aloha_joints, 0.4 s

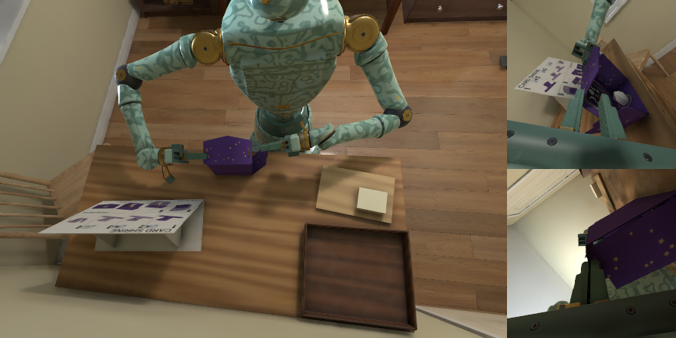R joints 53 81 -66 97 -28 87 -30, 413 -290 138, 3 100 0, -31 1 -95, 1. L joints 53 35 -63 123 -106 29 -93, 394 -73 146, 8 -99 -12, -50 6 -86, 22. Torso joints 269. Base. Camera 758 -12 996, -32 -11 -94, 0 99 -12
[0.922, 0.603, -1.100, 2.153, -1.844, 0.510, -1.623, 0.20, 0.929, 1.416, -1.157, 1.697, -0.497, 1.519, -0.526, 0.01, 0.269, 0.000, 0.000, 0.000]

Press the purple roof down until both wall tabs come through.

[1.058, 0.694, -1.052, 2.109, -1.654, 0.816, -1.248, 0.20, 0.938, 1.424, -1.162, 1.705, -0.492, 1.504, -0.402, 0.00, 0.269, 0.000, 0.000, 0.000]
